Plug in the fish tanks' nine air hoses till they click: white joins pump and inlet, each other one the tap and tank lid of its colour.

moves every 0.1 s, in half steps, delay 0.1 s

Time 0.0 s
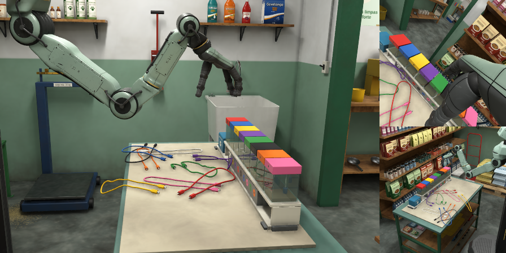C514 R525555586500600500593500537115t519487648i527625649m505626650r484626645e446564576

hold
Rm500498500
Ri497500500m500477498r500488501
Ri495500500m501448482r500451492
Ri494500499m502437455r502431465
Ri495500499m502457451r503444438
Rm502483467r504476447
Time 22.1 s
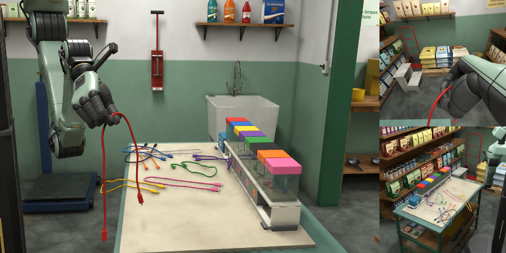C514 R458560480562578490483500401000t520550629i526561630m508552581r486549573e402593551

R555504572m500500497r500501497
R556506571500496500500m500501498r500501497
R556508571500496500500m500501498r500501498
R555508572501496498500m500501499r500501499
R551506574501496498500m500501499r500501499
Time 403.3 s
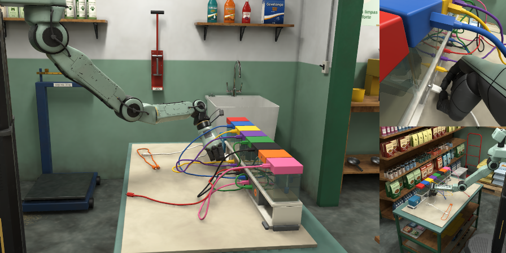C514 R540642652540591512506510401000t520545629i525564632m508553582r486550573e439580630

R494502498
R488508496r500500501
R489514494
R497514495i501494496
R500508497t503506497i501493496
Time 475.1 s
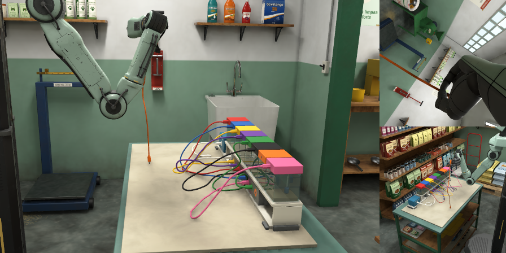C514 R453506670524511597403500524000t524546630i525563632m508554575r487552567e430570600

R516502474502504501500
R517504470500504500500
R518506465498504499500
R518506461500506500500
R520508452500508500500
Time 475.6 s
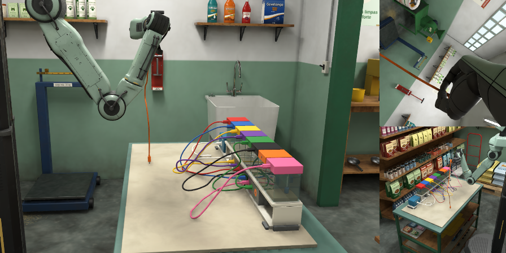C514 R458507663527511596404500527000t524546630i525563632m508554575r487552567e430571595

R524510445500510500500
R526512436500512500500t501516490i504483488m500500501
R528516427500512500500t501519488i504481486
R528520423500516500500t501516490i504484488
R527524424500518500500t501519488i504481486
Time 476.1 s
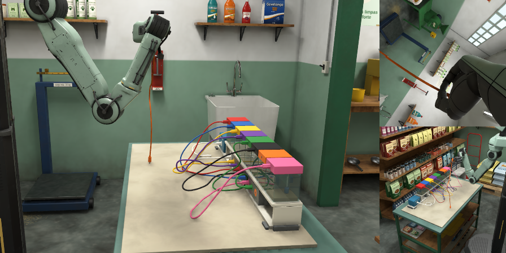C514 R465510646536510593407500536000t524546630i525563632m508554576r487552567e427572586

R524530425498520499500t502522486i505479484
R522534425498522499500t502524484i506476481
R519538428499524502500t503527482i506474479
R518544430499526502500t503529479i507472476
R515548430497528500500
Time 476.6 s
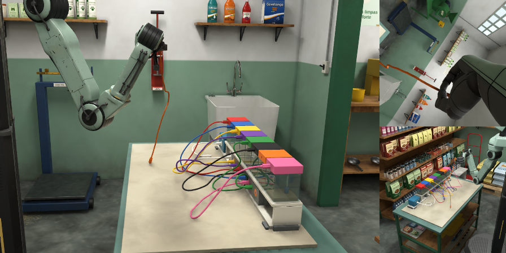C514 R472519624553510584416500554000t524546630i525563632m508554576r487552567e418576576

R513550433496530502500
R512550438496534505500
R510552439495534506500
R509554441491534508500
R511556442491534511500
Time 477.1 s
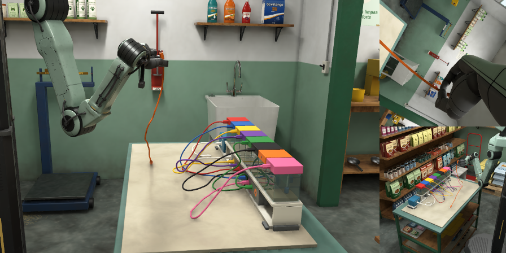C514 R477533605575514565435500576000t524546630i525563632m508554576r487552567e402581575

R512556440492534514500
R511556442490532515500
R509556443492532517500
R509558443492532519500
R508560445492532519500
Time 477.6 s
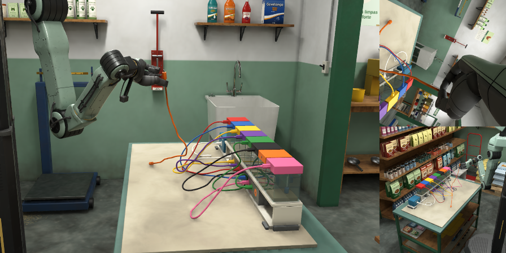C514 R481550587588528537461500592000t524546630i525563632m508554576r487552567e391584578

R508560445493534518500
R508560445495536519500
R507562447498536519500
R507562449498534519500
R505560453499532517500
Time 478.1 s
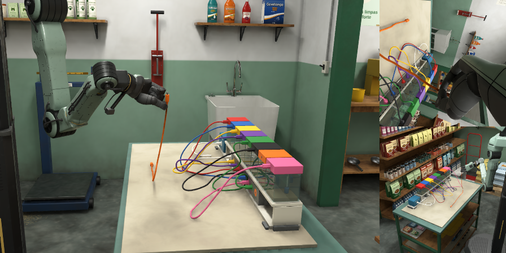C514 R483568570589546507493500600000t524546630i525563632m508554576r487552567e384585583

R504536470498520512500
R502510491499508504500
Rt503527481i507474478
R499500502t502524484i505477482m500501498r500501499
Rt502520487i505480485m500501497r500501498
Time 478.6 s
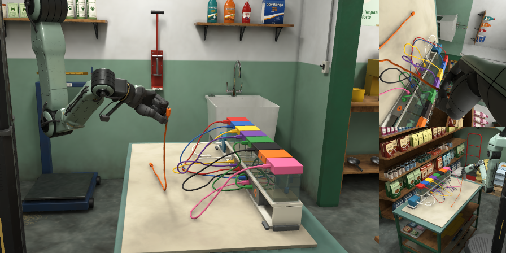C514 R484576563584553493508500600000t524546630i525563632m508554576r487551567e381585586

Rt501516490i504483488
Rt500515491i503485489m500499500
Rr500500501
Rm500500502
hold
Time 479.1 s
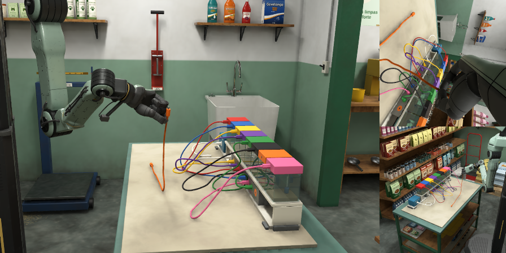C514 R484576563584553493508500600000t524546630i526563632m508554574r487552566e381585586

Rm500500501
hold
hold
hold
hold
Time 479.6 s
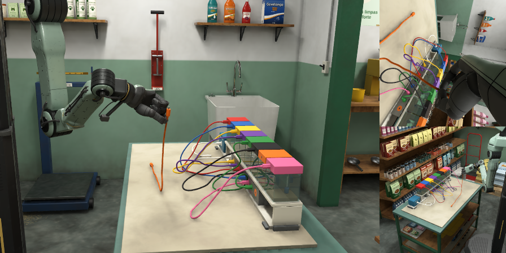C514 R484576563584553493508500600000t524546630i526563632m508554575r486552567e381585586

hold
R502512491502506504500
R502526481501512508500
R502534476501514511500
R503538471501516511500
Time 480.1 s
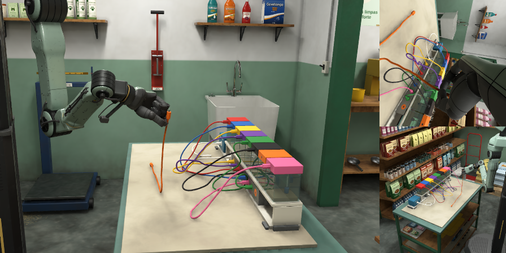C514 R484579561582556489513500599000t524546630i526563632m508554575r486552567e381585586

R503550461503522515500
R502562456505524522500t500516490i503483488r500499501
R503568454507524526500
R503570454510524529500t501519488i504481486
R502572456511522532500t502522486i505479484
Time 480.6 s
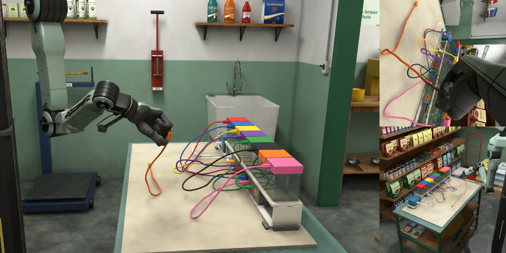C514 R484595549568570477532500595000t524546630i525563632m508554575r487552567e381585586

R501574457512518533500t502524484i506476482
R500574459515516535500t503527482i506474479
R501574460518514538500t503529479i507472476
R502574463520510536500
R502572466520508536500
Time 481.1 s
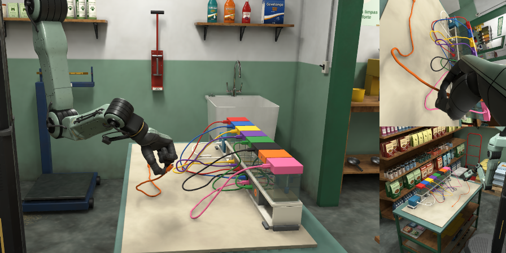C514 R483617537537591480548500588000t524546630i525563632m508554575r486552568e391584577

R503568471519504533500
R502562476516500531500
R501554480516498528500
R503550484514496524500
R501544486511496522500
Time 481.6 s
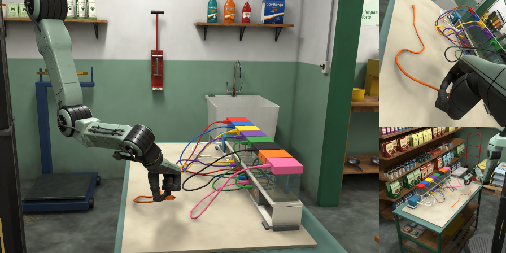C514 R482636530506600497550500587000t524546630i525563632m508554575r486552568e406577562

R502538488509496520500
R502532491507496516500
R501528493507496513500
R501524493506496512500
R501520493505496509500
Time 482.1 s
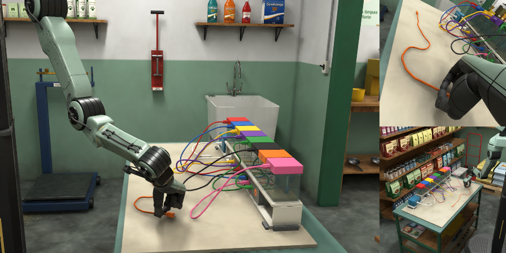C514 R482647528488599507546500589000t524546630i525563632m508554575r486552568e419568551

R500512497
R500502500499498502500
Rt503526482i506474479r500501499
R499500502500500500500t502523485i505477483m500501498r500501498
Rt501519488i504481486r500501497
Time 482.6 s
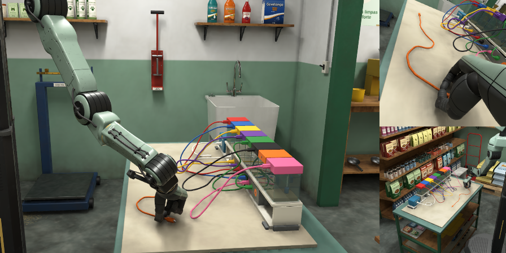C514 R482649527483598508544500590000t524546630i525563632m508554575r486552567e424563547

Rt500515491i503485489r500501499
Rm500499501
Rr500500501
R500498500t500509494i502491493m500499503r500499503
Rt498495498i499508497m500499507r500496507
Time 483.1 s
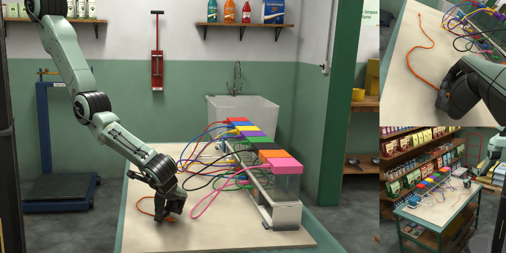C514 R482649527483598508544500590000t524546630i525563632m508554574r487553566e424563547

R500498500t497482499i496521498m500498512r500496511
Rt497480500i496524500m500501509r500498509
R500498500t499485501i497515500m500500507r500500506
R500498500t500494500i499505500m500500504r500500503
R500496500
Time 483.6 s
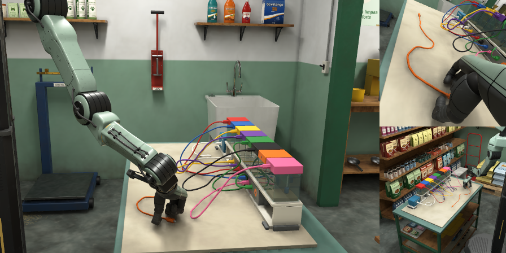C514 R482649527483598508544500590024t522527629i523587630m508553587r487548578e424563547

hold
R500490500
R499482502
R499472502
R500464500
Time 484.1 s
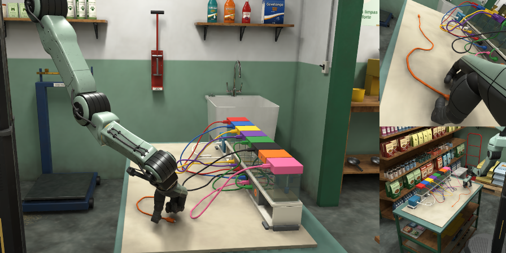C514 R482647527483598508544500590026t522525629i522587630m508553589r487548580e422565548

R500462500
R500468500
R500482500
R500494500
hold
